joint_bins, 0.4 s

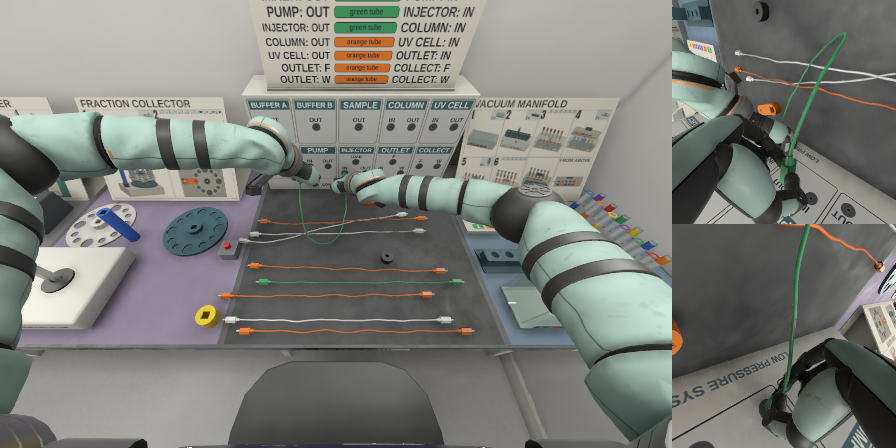R joints 78 31 -85 72 31 -33 -21, 678 -25 923, 94 -14 -30, 0 90 -44, 0, tips 16 30 89, 16 47 90, 5 37 53. L joints 95 52 -88 104 77 -58 -12, 568 89 1016, 71 31 -63, 0 90 43, 3, tips 16 -27 91, 15 -49 91, 6 -38 53. Torso joints 268. Base. Head 0 46. Camera 122 1 1389, 62 0 -78, 0 -100 0

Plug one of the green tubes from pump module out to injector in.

129 127 127 125 129 130 127 0 128 128 128 128 128 128 128 128 128 128 128 128 128 128 128 128 0 128 128 128 128 128 128 128 128 128 128 128 128 128 128 128
